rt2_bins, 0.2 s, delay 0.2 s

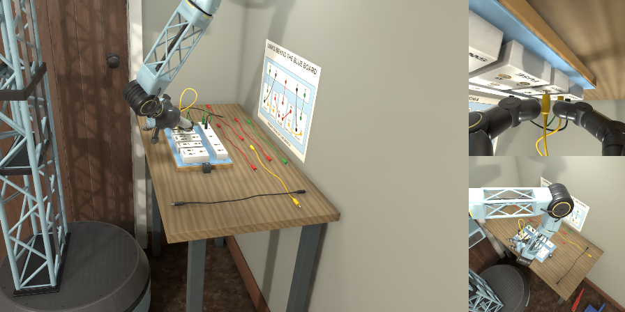R 414 -30 67, 47 65 -61, -82 57 -3, 14, tips 0 -20 158, 30 122 159, 0 17 160, -30 122 160. Camera 265 -1342 616, 24 86 -44, 97 -23 8

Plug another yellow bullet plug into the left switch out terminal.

0 129 128 131 111 142 127 232 128 128 128 128 129 127 128 128 128 128 129 127
